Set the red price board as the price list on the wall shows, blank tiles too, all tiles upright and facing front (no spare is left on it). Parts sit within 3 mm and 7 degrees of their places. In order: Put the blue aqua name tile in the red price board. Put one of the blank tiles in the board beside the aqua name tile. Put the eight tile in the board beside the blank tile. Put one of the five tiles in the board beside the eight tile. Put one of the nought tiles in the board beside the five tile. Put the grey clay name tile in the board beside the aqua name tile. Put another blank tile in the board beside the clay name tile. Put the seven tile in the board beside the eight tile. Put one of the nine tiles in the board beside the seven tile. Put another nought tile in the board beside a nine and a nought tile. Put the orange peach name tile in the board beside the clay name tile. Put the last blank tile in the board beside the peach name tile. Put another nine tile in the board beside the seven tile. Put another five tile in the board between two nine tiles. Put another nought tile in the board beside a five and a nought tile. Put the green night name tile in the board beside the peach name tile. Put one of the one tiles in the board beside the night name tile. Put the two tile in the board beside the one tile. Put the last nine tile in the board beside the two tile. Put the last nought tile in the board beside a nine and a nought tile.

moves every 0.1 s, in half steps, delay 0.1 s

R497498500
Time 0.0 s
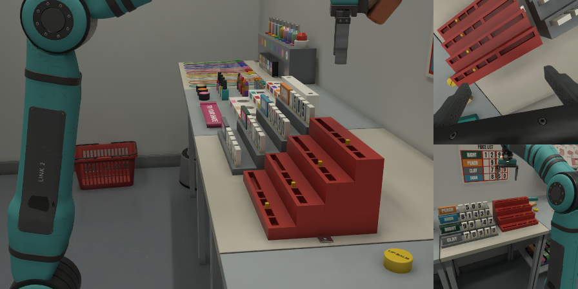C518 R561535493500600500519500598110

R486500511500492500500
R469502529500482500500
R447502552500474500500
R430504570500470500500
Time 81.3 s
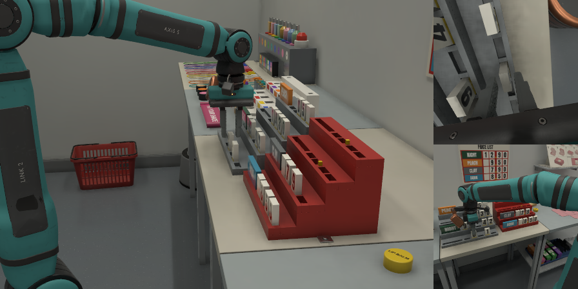C518 R508596557499600500401499489026

R498506499
hold
R498498499500500500474
hold
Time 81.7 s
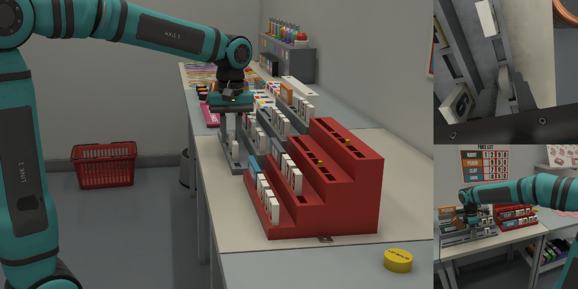C518 R508599557500600500401500489026

hold
hold
R497494497
R497472497
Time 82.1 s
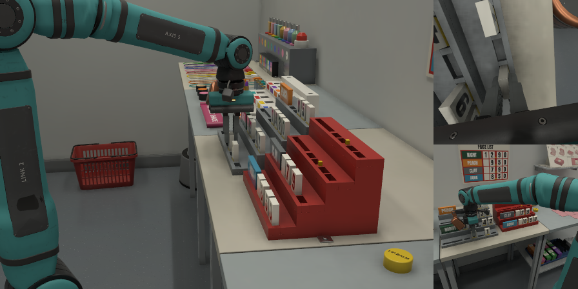C518 R508599557499600500401499489011

R499444494
R503418477
R509406454
R518410424
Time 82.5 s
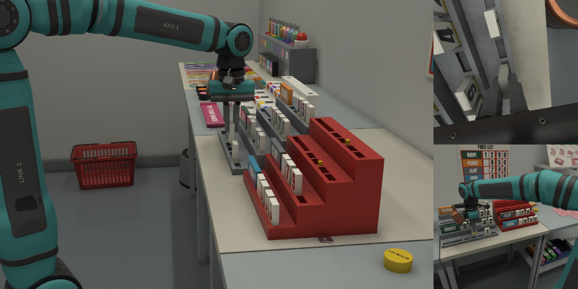C518 R509589555500600500401500489011

R524422401
R528440386
R530450380498500499500
R531460376
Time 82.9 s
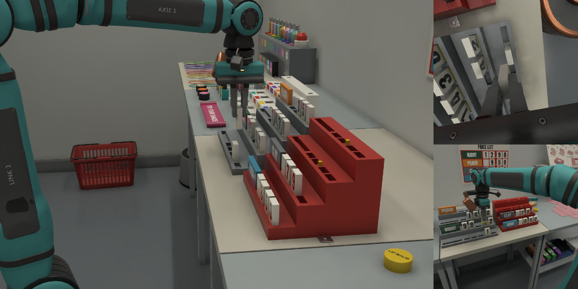C518 R514576538499600501401499489011

R531468373
R532474372
R532478372
R534480370
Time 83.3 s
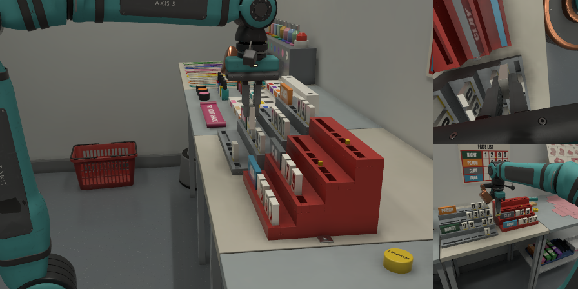C518 R520570516500600501401500489011

R532482369
R532484369
R532484372
R534484370
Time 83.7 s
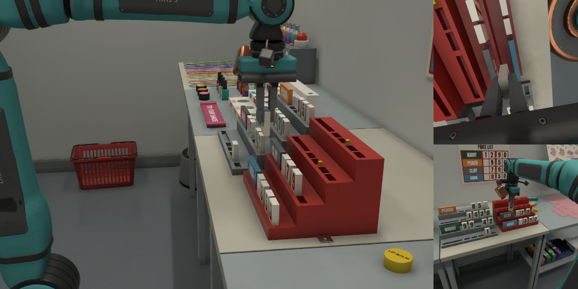C518 R526567493500600501401500489011

R534484370
R534484370
R532486372
R533500374
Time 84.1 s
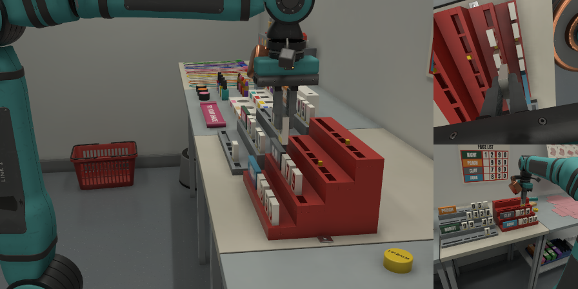C518 R532564471500600501401500489011

R529520382
R521554417
R511582455
R501586486
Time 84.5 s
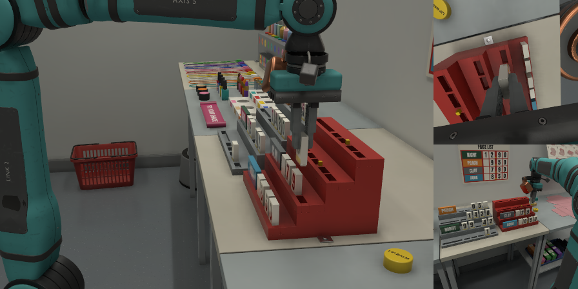C518 R537569452500600501401500489011

R500572497
R498542499
hold
hold
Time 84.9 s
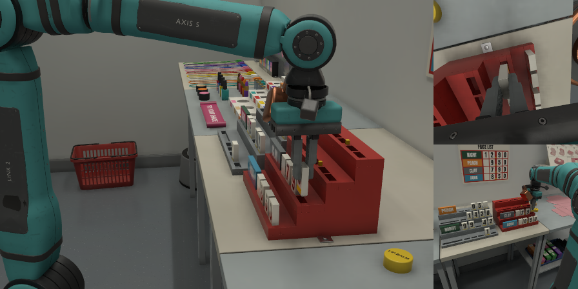C518 R538581451500600500401500489011

R499498502
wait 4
R499498502
hold
hold
R497510500
R497522500
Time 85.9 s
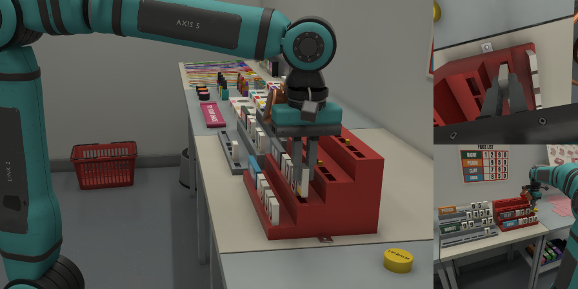C518 R538582451500600500401500489011

R499532502
R499530502
hold
R497506500
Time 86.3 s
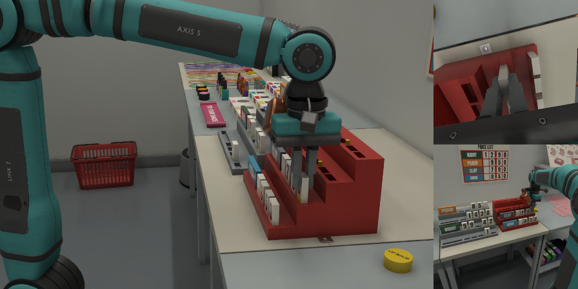C518 R538587451500600500401500489011

hold
hold
hold
R497498500500500500515
hold
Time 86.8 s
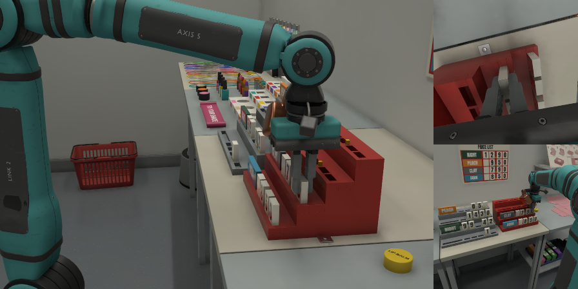C518 R538588451500600500401500489011

hold
hold
R499484502
R500460503
